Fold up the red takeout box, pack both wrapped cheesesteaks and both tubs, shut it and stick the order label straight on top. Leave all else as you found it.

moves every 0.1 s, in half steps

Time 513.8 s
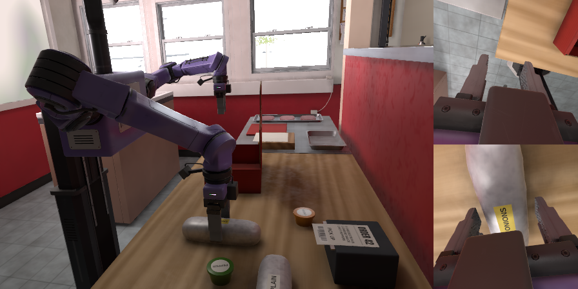C517 R496605416500600500476500403082e428506391 L502562587500600500485500401050e440517643

R498524501
hold
R500502500
hold
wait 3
R498498501
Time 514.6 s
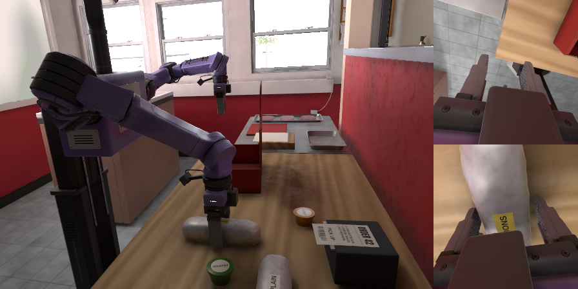C517 R496608416500600500476500403082e430507391 L502562587500600500485500401050e440517643

hold
hold
hold
R501500502500500500495
hold
R500500500500500500495
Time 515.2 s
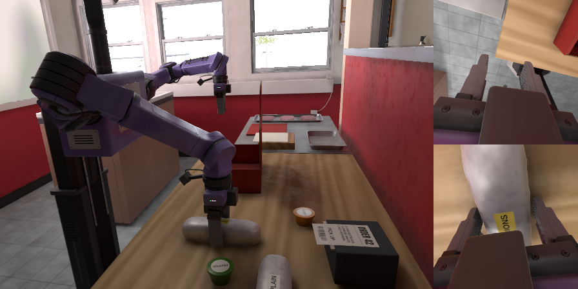C517 R496608416500600500476500403077e430507391 L502562587500600500485500401050e440517643

Re497506497
R500500500500500500495
hold
R500500500500500500495
hold
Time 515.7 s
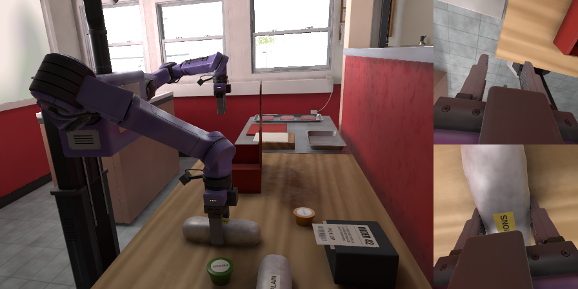C517 R496608416500600500476500403063e430508391 L502562587500600500485500401050e440517643

R498500501500500500495
hold
hold
hold
R500472500500500500495
R499444498
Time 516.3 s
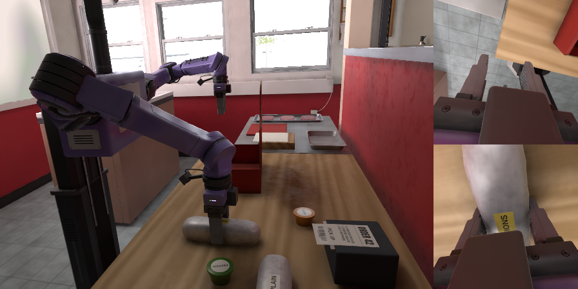C517 R496607416500600500476500403061e429507391 L502562587500600500485500401050e440517643

R500410500e468472496
R498396501e466470497
R499386508500498500505e467466502
R500388521500490500500e473464505
R498414559500472500500e496466514
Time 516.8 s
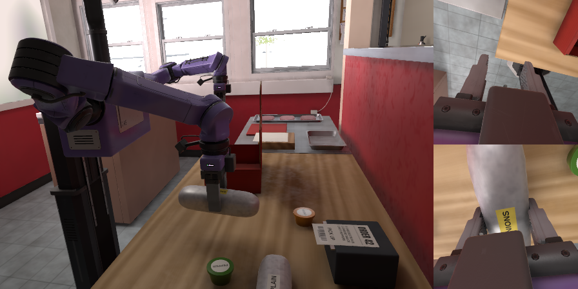C517 R496584418500600500478501402060e421500390 L502562587500600500485500401050e440517643

R495448599498452501500e522470523
R491478628498438501500e543474532
R493492637500434500500e552478537
R496496637502434499500e560482543
R502498635502434499500e568486550
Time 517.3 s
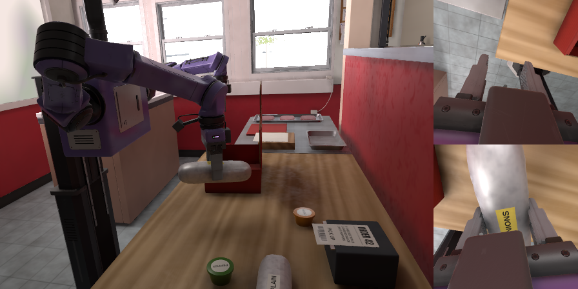C517 R494577445500600499524499403060e430494398 L502562587500600500485500401050e440517643

R515498632502436499500e577492560
R529498627503438500500e582500569
R542498624503438500500e582508575
R548498622502440499500e580516579
R550498620502440499500e575522583
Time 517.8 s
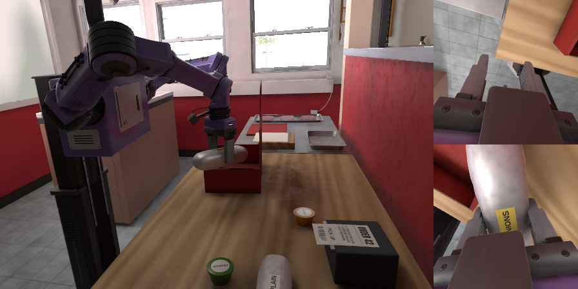C517 R500577474499600500568500427060e449494415 L502562587500600500485500401050e440517643

R550496620502440499500e569526588
R548496619502440499500e564532590
R550498620502440499500
R550498620502440499500
R546498613502442499500
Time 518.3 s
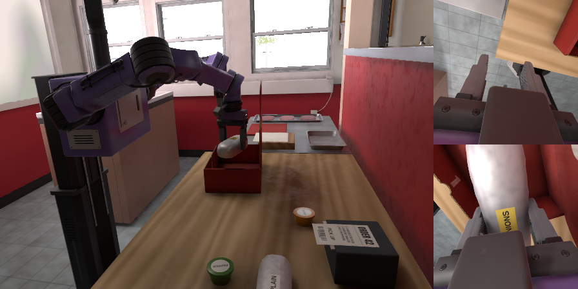C517 R511577502499600500595501468060e463501437 L502562587500600500485500401050e440517643

R531498576502460496500
R514498535
Re504510502
hold
L499498498
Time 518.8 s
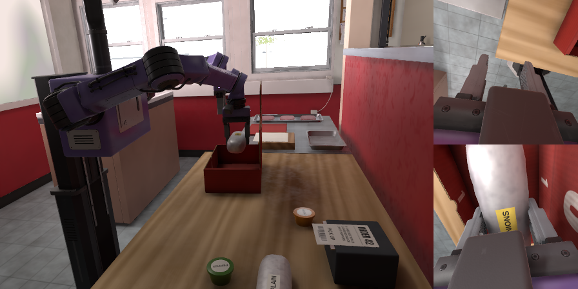C517 R514578512500600500599500485060e466506446 L502562587500600500485500401050e440517643

hold
R503502500
R514530498498500488500
R526560494496500477500
R533582493495500470500
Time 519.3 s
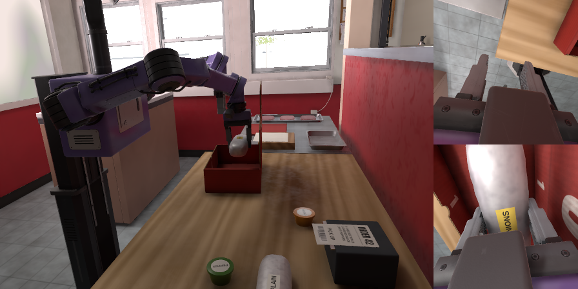C517 R517583512507600499599493485060e466507446 L502562587500600500485500401050e439517643

R535586494495500470500e509528508
R527586495496500477500e512536511
R520582496497500487500e510540512
R512566495e509536511
R504548499
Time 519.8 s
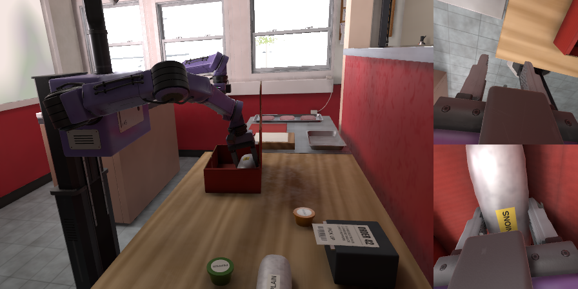C517 R523602511522598497596478485060e469515448 L502562587500600500485500401050e439517643

R500526500
hold
hold
hold
hold
R500498500
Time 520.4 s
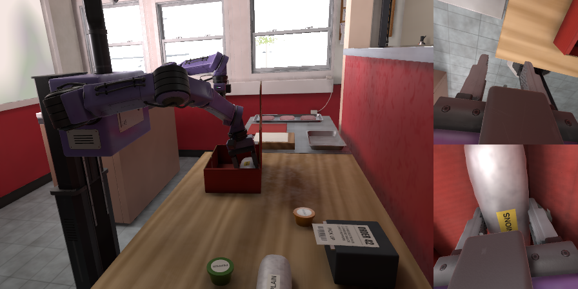C517 R523605511522598497596478485060e469517449 L502562587500600500485500401050e439517643

hold
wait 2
R500500500500500500510
R500500500500500500508
hold
hold
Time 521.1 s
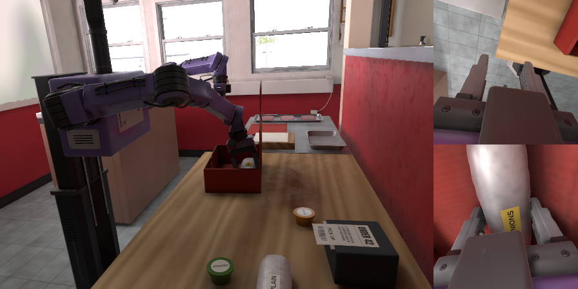C517 R523605511522598497596478485068e469517449 L502562587500600500485500401050e439517643

R497488500
R490460501
R483432501501500504500
R471414503504500517500e490462482
R461412494506500529500e489468475
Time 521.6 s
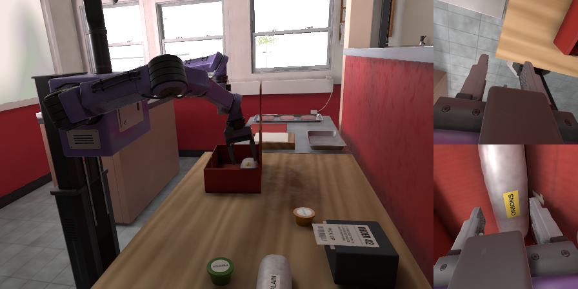C517 R519593511516599498598484485068e468511447 L502562587500600500485500401050e439517643

R456420467506500535500e487478454
R457440431503500529500
R466466398503500519500
R472488377
R474498367e455494391
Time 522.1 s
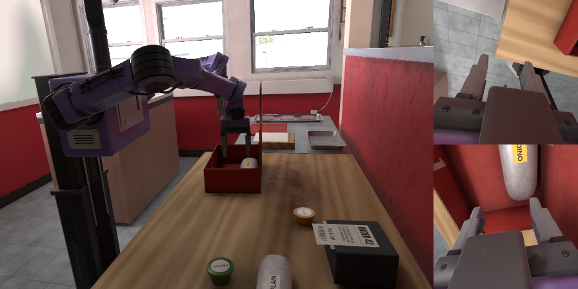C517 R512583492501600500599500484068e463505430 L502562587500600500485500401050e439517643

R474500367e449502394
R474502367e443508399
R475504369e437508407
R477502368e432510414
R477502368e426510419
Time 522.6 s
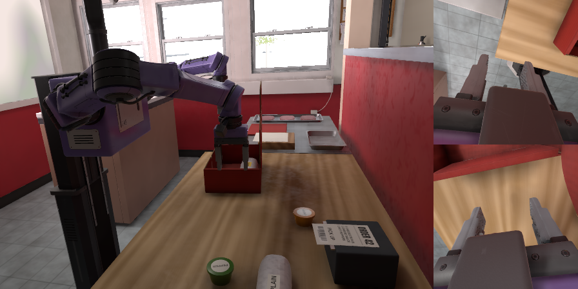C517 R507583461500600501599500484068e449506407 L502562587500600500485500401050e439517643

R476502366e424514426
R478502385e433518439
R486502428
hold
hold
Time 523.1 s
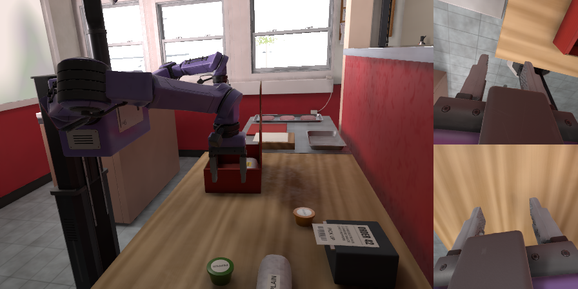C517 R504583443500600501599500484068e437509395 L502562587500600500485500401050e439517643

hold
hold
B503500500
R499500498 B514500500
B529500500
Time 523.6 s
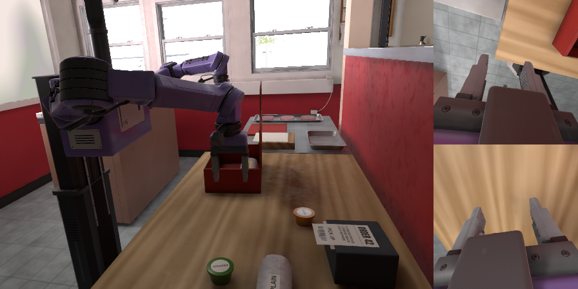C517 R506582443500600500599500484068e440509395 L504562587501600500485500401050e442517642

B540500500
B540500500
B531500500
B515500500
hold
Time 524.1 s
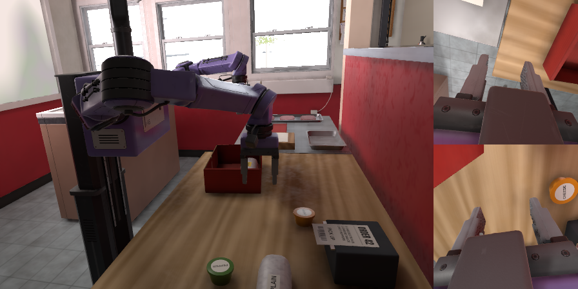C517 R524584440499600500599501484068e456509392 L522563584500600500485500401050e458516640

hold
hold
hold
hold
hold
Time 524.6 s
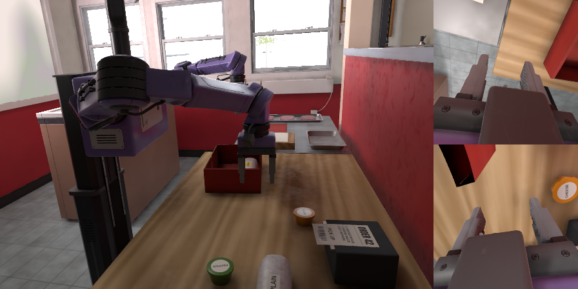C517 R523583440499600500599501484068e456509392 L521563584500600500485500401050e458517640

hold
R494504458500502500514
R496510415
R495516383500504500500
R494516379e447528466
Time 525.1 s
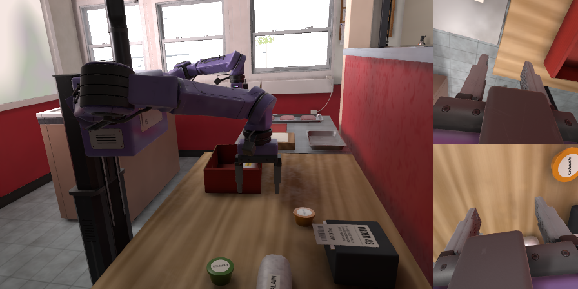C517 R522585425500600500599500483082e450511388 L520562584500600500485500401050e458517640

R491514382499504498500e447530469
R491514384499504498500
R493514383
R494514382498504501500
R493514380498504501500
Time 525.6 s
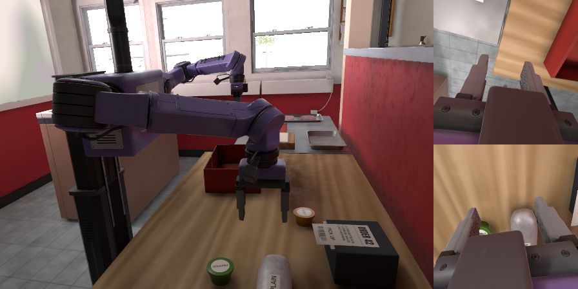C517 R520588397500600500598500480082e440517382 L520562584500600500485500401050e458517640

R493514383500504500500
R493514383499504498500
R493514383499504498500e493516495
R493514383499504498500e500518497
R493514390500504500500e508516501
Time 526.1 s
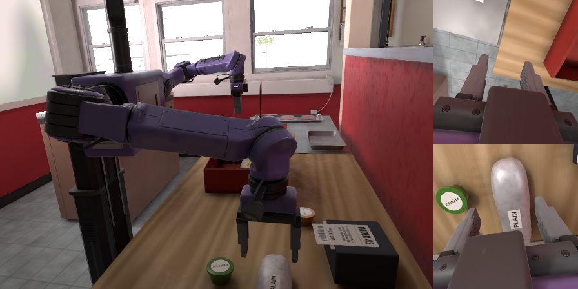C517 R519592370500600501597500477082e437520381 L520562584500600500485500401050e458517640

R496510424
hold
R500498494497500500500
hold
hold
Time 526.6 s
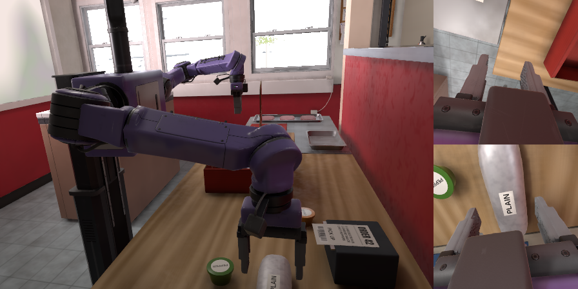C517 R519592363500600500597500476082e438522381 L520562584500600500485500401050e458517640

R503524500
R503548500
R503560500
R503556500
R501550502
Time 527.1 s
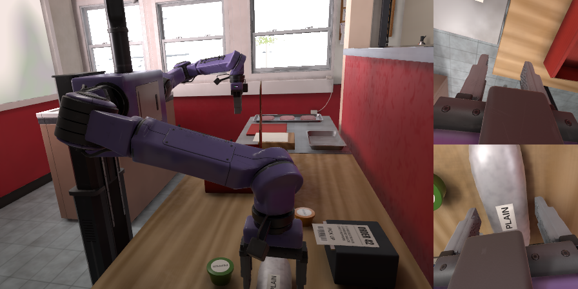C517 R519603363500600500597500476082e441524382 L520562584500600500485500401050e458517640

R501542502
R500526500
hold
hold
hold
R500498500500500500495
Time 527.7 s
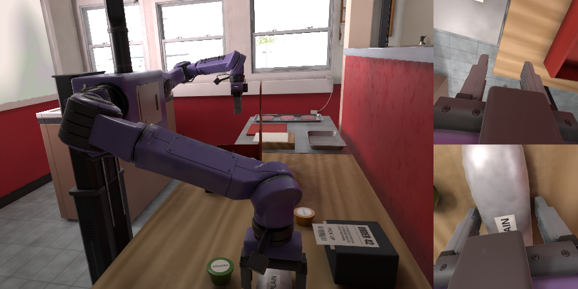C517 R519608363500600500597500476082e442525382 L520562584500600500485500401050e458517640

hold
R501500502500500500495
hold
R500500500500500500495
hold
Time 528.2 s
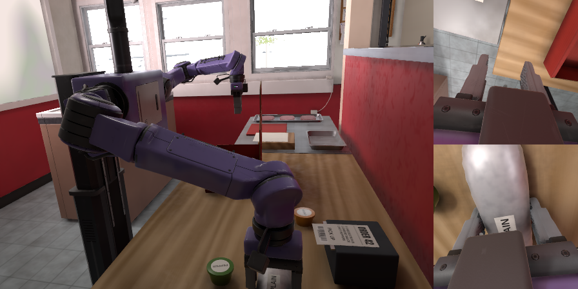C517 R519607363500600500597500476067e442525382 L520562584500600500485500401050e458517640

R500500500500500500495
hold
R498500501500500500495
hold
hold
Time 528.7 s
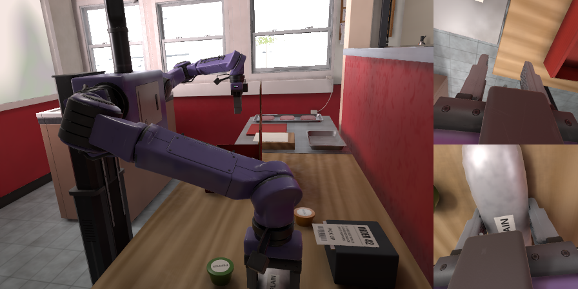C517 R519607363500600500597500476061e442525382 L520562584500600500485500401050e458517640

hold
R500472500500500500495
R500444500
R500410500
R500394503e478478495
R498384510
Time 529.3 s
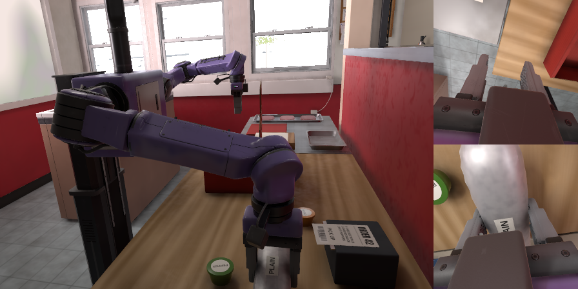C517 R519594363500600500597500476061e439521381 L520562584500600500485500401050e458517640

R498390523
R494418560500498500500
R490450600
R487476627500496500500
R487488637
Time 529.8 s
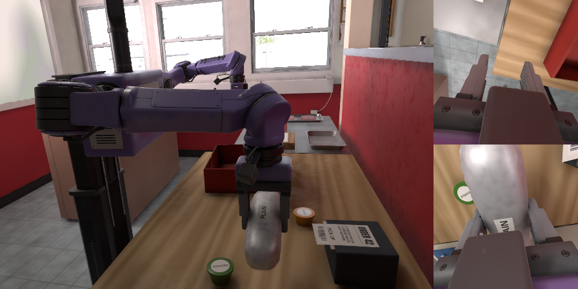C517 R517578378501600499597499477061e433517380 L520562584500600500485500401050e458517640

R487496639501496502500
R487500639501496502500e511494504
R486500641501496502500
R484498639502496499500
R484498639502496499500
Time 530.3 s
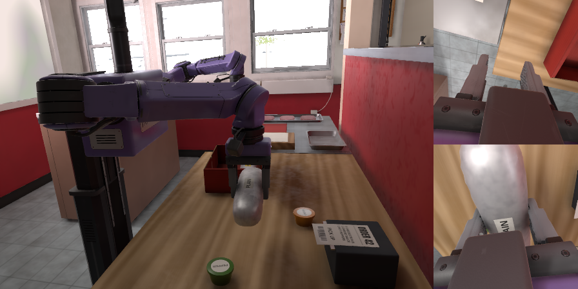C517 R514578410500600499598500480060e435515381 L520562584500600500485500401050e458517640

R486498641503496500500
R486498641501496502500e556472526
R486498641501496502500e563470534
R487500639500496500500e569472541
R490500637500496500500
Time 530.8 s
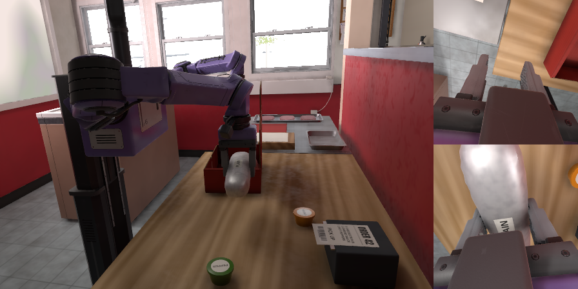C517 R510577442500600499599500483060e448508388 L520562584500600500485500401050e458517640

R494500636
R500498633503498500500
R505498632e577476576
R506498631e575484583
R506498631e573486593
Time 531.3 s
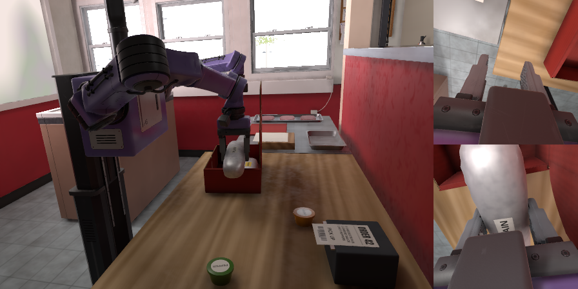C517 R510578473500600499599500484060e466501405 L520562584500600500485500401050e458517640

R508498630e566488596
R508498630e560492601
R509498631e554496607
R509498631e546500610
R505500624e538506607
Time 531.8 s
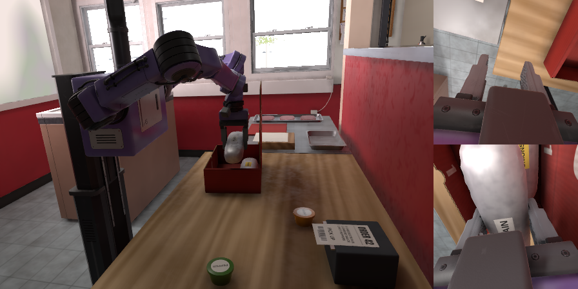C517 R512578502500600499599500484060e479499429 L520562584500600500485500401050e458516640

R503500584
R501498541
hold
hold
hold
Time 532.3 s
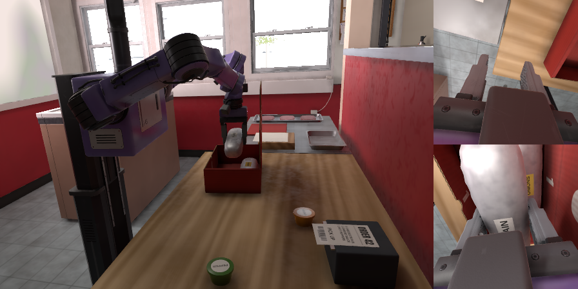C517 R512578513500600500599500484060e481499438 L520562584500600500485500401050e458517640

R487532503
R474564506
R464588507e515534511
R465586506e516538513
R470586505e516540513
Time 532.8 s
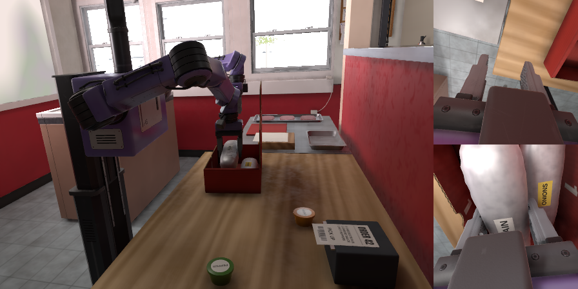C517 R507592514500600500599500484060e484505440 L520562584500600500485500401050e458517640

R479582502e514538514
R487568503e512534514
R493550501e509528511
R499524498
hold
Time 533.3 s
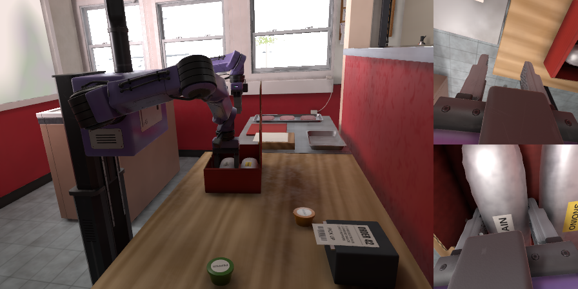C517 R504606515500600500599500484061e486512442 L520562584500600500485500401050e458516640

R499504498
hold
hold
R500498500
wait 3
R500500500500500500510
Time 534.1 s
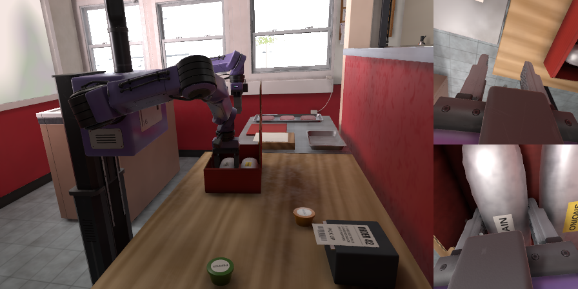C517 R504606515500600500599500484060e486512442 L520562584500600500485500401050e458517640

R500500500500500500507
hold
hold
R502486499
R500456497
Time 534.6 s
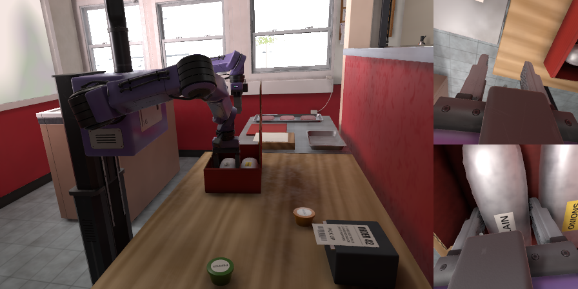C517 R504605515500600500599500484067e486512442 L520562584500600500485500401050e458516640

R505424496e487460485
R518404493e484456482
R525404476e480458470
R522422439e474464441
R508450401e463474410
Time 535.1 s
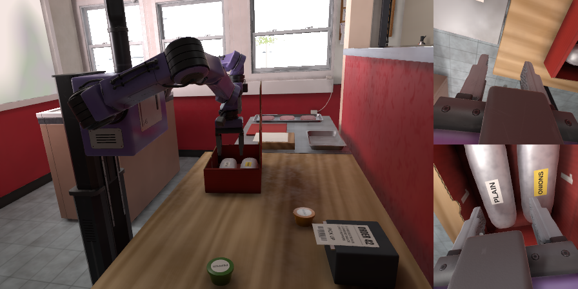C517 R508585508500600500599500484067e482502435 L520562585500600500485500401050e458517640

R495474373e454486390
R483492360e443496383
R479500355e433506381
R481502357e424512386
R481502357e416518395
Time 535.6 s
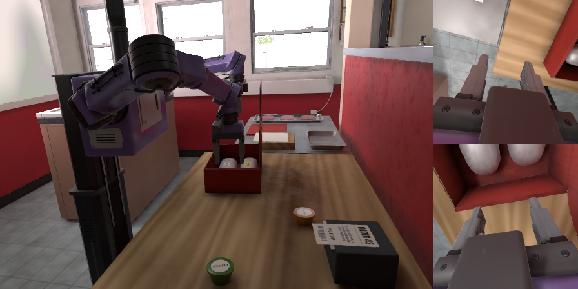C517 R505583475501600501599500484067e468501408 L520562584500600500485500401050e458517640

R490504359497506500500e414522408
R512510366497518500500e428530427
R543518380498534501500
R577526406498552501500
R603532426498564501500
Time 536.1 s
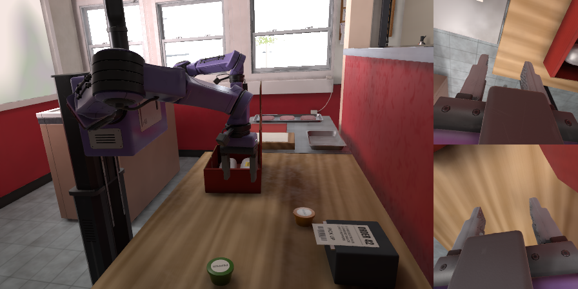C517 R514586448500600501592500461067e455507392 L520562584500600500485500401050e458516640

R613534438498570501500e548510532
R617532440498572501500e556518539
R617532440499572498500e557520543
R617532440499572498500e560526549
R617532440499572498500e565534558
